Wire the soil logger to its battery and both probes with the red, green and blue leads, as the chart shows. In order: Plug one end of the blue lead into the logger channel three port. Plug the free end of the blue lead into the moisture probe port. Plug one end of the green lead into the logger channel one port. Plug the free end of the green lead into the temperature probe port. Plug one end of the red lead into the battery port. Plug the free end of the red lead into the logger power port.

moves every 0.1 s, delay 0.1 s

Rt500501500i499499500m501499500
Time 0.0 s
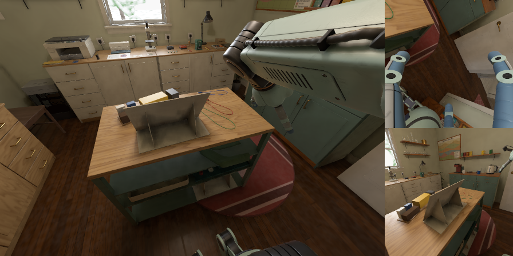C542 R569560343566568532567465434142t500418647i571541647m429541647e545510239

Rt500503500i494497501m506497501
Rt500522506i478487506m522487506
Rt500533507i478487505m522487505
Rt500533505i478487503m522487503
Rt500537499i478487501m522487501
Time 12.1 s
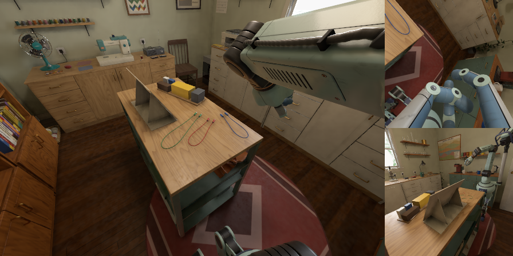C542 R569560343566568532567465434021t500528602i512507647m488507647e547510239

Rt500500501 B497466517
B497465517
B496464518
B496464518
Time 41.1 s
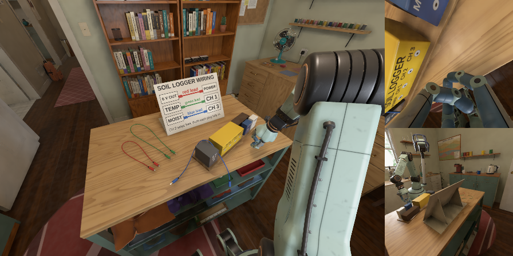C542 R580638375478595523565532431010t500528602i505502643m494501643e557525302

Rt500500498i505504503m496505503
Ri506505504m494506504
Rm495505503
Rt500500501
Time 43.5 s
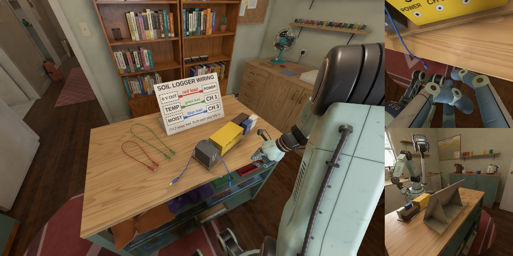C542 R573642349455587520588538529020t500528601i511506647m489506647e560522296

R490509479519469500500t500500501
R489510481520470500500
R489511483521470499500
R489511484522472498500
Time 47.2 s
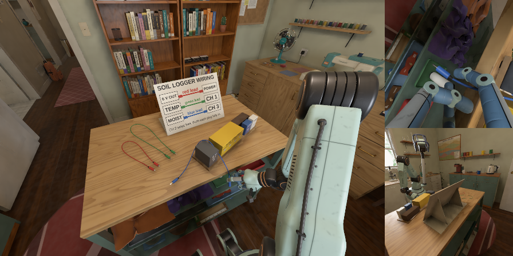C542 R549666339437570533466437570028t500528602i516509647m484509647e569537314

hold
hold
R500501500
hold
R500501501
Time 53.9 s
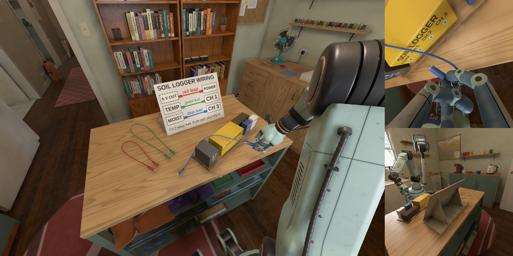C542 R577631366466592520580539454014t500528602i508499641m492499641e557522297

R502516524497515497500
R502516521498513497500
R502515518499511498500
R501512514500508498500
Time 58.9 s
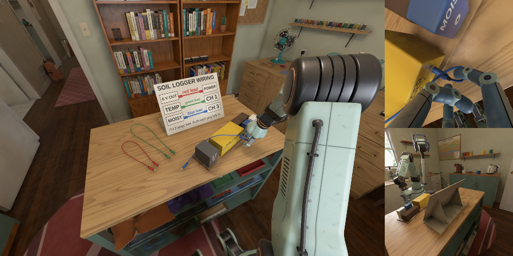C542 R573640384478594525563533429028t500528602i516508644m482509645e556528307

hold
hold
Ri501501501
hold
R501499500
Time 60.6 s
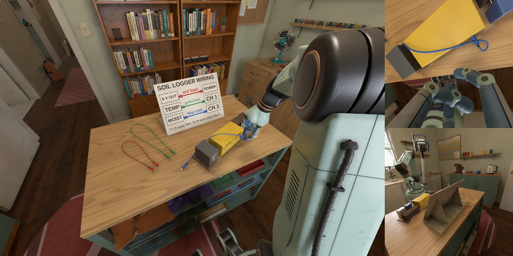C542 R554611366477597507594523477028t500528602i517509646m483509646e544516286

R439498483499474498500
R438501484499474498500
R438505484500474497500
R439510485500474497500
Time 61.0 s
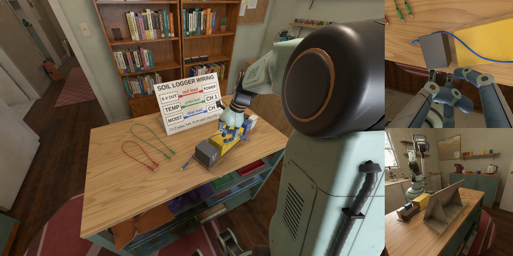C542 R528611359482598498597518514028t500528602i517509646m483509646e539515281

R440516487500473498500
R442522489501472498500
R448529491502471498500
R456535493502472498500
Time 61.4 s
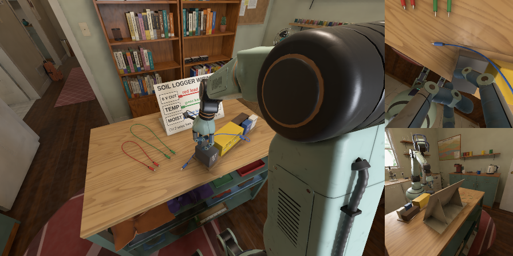C542 R503621354489599493584513553028t500528602i517509646m483509646e533517285

R470538496502475499500
R483537499502479499500
R493531500502484499500
R498522501501490500500
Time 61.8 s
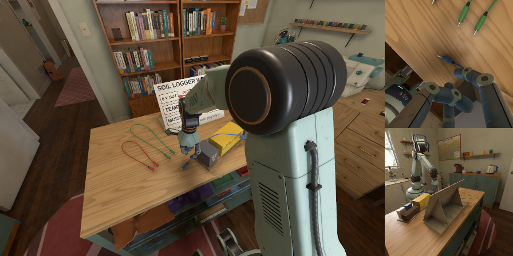C542 R495636353495600492563509577028t500528602i517509646m483509646e526522293

R500512501501495500500
hold
hold
hold
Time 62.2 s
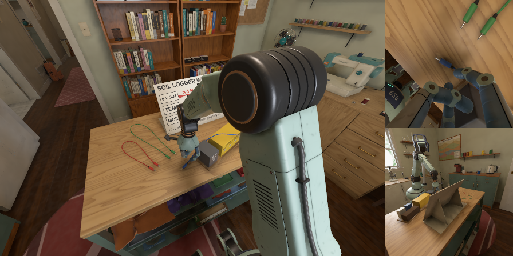C542 R494639353495600493559508580028t500528602i517509646m483509646e525523295

R499506500501500500500
R497513500502500499500
R496517501
R497517501501500499500
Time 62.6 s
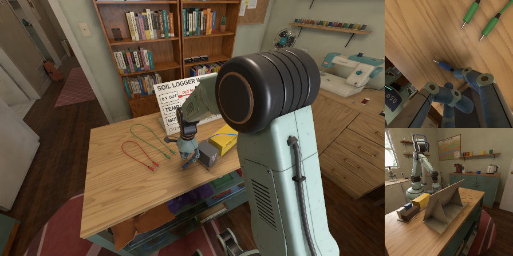C542 R493644353496600495560507580028t500528602i517509646m483509646e524525297

R499514501
R499509500
R498504504500502500500
R497501508500504500500
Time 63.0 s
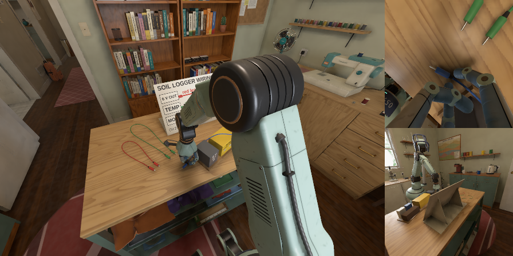C542 R493648354497600495561506579028t500528602i517509646m483509646e522527299

R496501510500505501500
R495500510499505501500
R495500510499505501500
R496500510499505501500
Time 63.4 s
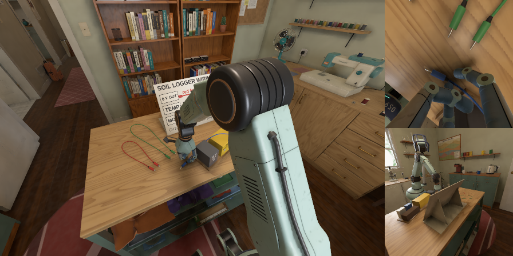C542 R491648358495600494566508575028t500528602i517509646m483509646e521529302

R496500510499505501500
R496500510499504501500
R497500508498503502500
R498500506498503503500
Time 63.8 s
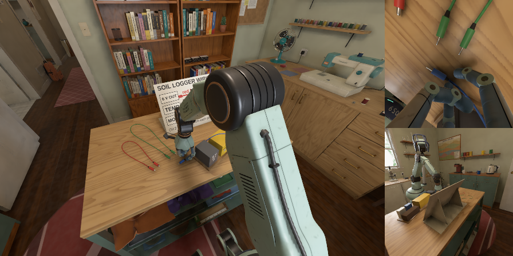C542 R489648363493599492570511570028t500528602i517509646m483509646e521532305

R499500504497502504500
R499500504497501504500
R499500504497502504500
R499500504496502504500
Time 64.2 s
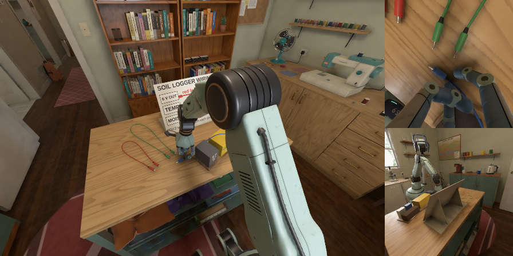C542 R488648364487598488572518567028t500528602i517509646m483509646e522533307

R499499503496502503500
R499500503497501503500
R500500504497501504500m501501500
R500500504497502504500
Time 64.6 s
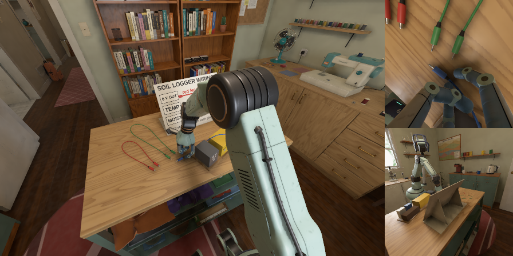C542 R488648366481597484572525565028t500528602i517509646m483509646e522535310

R499500504497502504500
R499500504497501504500m500501501
R500500503496501504500
R499500503496502504500
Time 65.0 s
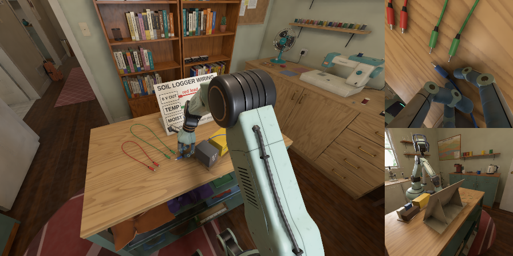C542 R488648367476595479572532562028t500528602i517509646m484510647e523537313

R499500504497502504500
R500501503498501503500m500499499
hold
R499500501499500501500
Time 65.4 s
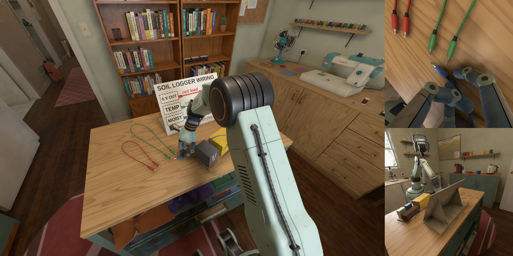C542 R487648368471593476571537559028t500528602i517509646m484509646e524539315

hold
R500500500
hold
hold
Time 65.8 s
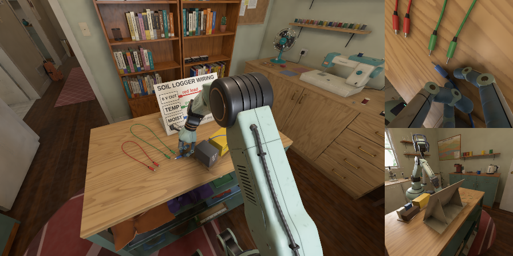C542 R487648368471593476571538559028t500528602i517509646m484509646e524539315

hold
hold
Ri495498500m504498500
hold
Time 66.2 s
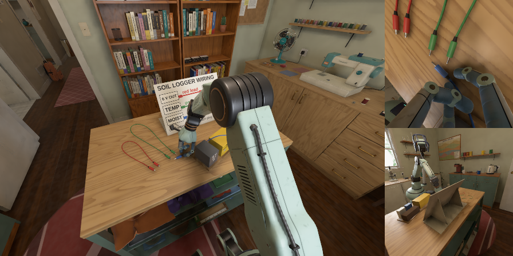C542 R487648368471593476571538559027t500528602i516509647m484509646e524539315

hold
hold
hold
hold
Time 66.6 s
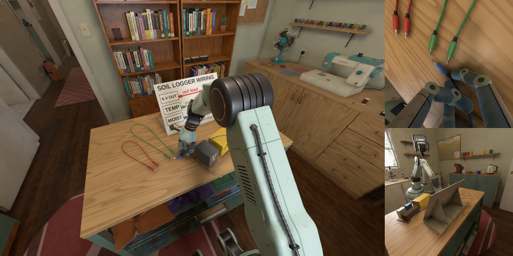C542 R487648368471593476571538559021t500528602i512507646m488507646e524539315

hold
hold
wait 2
R500500500500501500500
R499500499500503500500
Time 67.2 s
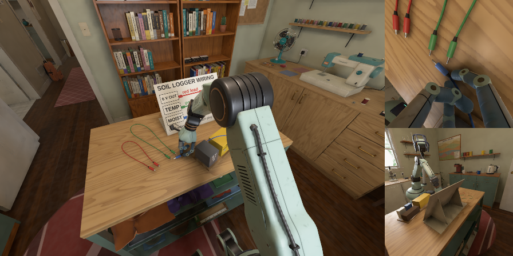C542 R487648368471593476571538559021t500528602i512507646m488507646e524539315

R499501499500503500500
R500501499500502500500
R500501499500503500500
R500500499500503500500
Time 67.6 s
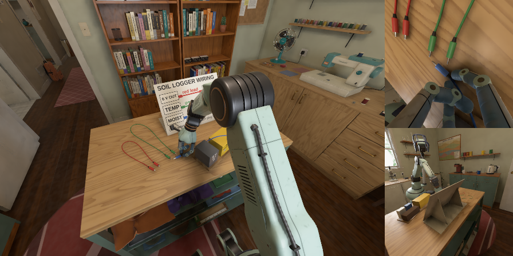C542 R487648368470593477574538556021t500528602i512507646m488507646e524539314

R499501499500503500500
hold
R499501499500502500500t500500499
R499500499500503500500
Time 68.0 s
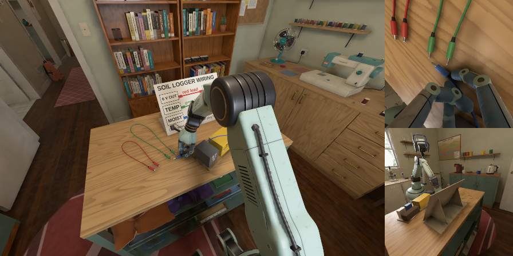C542 R486648368469593478576538553021t500528602i512507646m488507646e524538314

R500500499500503500500
R500501499500503500500t500500501
R500501499500503500500
R499501499500502500500
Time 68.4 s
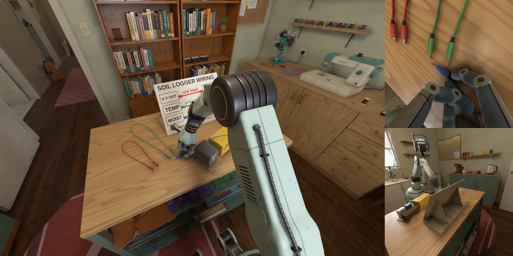C542 R486648367468592480578538549021t500528602i511507646m488507646e525537313

Ri501500501m501500501
hold
Rt500500499i502501502
Rm500500502
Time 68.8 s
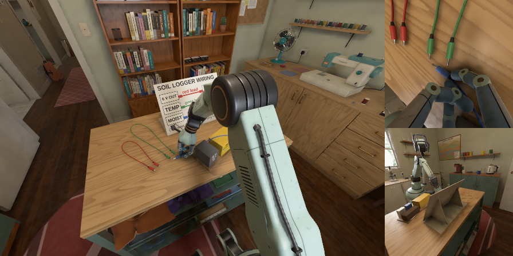C542 R486648367468593480579538548020t500528602i511506646m489506647e525537313

Ri502502502
Ri503502502m499501501
Ri501502501m499501500
Rt500500501i484491490m514492491
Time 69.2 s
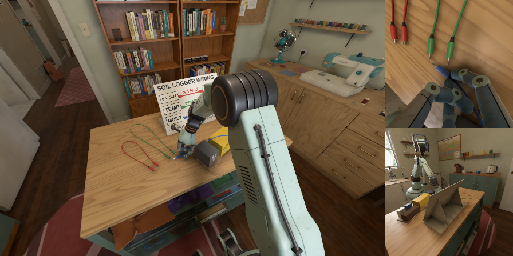C542 R486648367468593480579538548019t500528601i511506647m489506647e525537313

Ri484491489
Rm512493492
Ri489498494m510499495
Ri491501496m510501495
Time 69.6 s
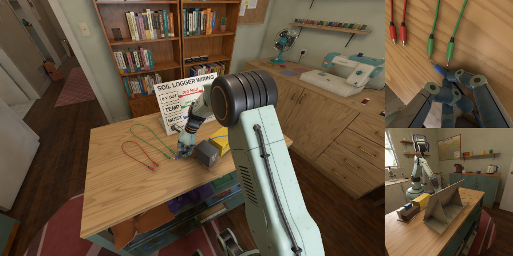C542 R486649367468592480579538548012t500528603i506500643m493500644e525537313

Rt500500499
Rt500500498i491500496m509501496
Rm508500496
hold
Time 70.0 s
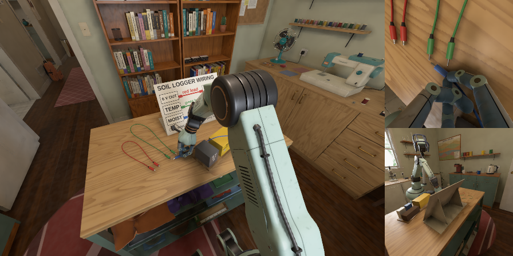C542 R486649367467592480579538548012t500528601i506501643m493501644e525537313

hold
R500499500
R500492500
R501485501
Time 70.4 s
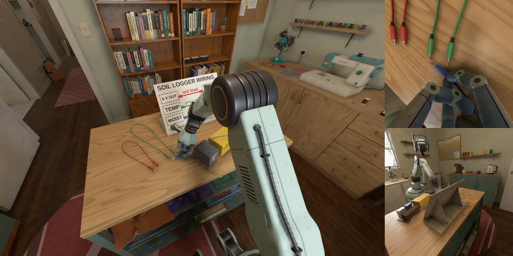C542 R486647367467592480579538548012t500528600i506501643m493501644e525537312

R502478502
R502474503
R502476503
R502483503
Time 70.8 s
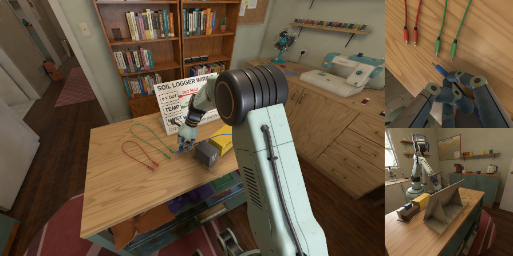C542 R487637368468593480579538548012t500528601i506501643m493501644e526533309

R501491502
hold
R500500500
hold
R500499501
R502495504500501500500
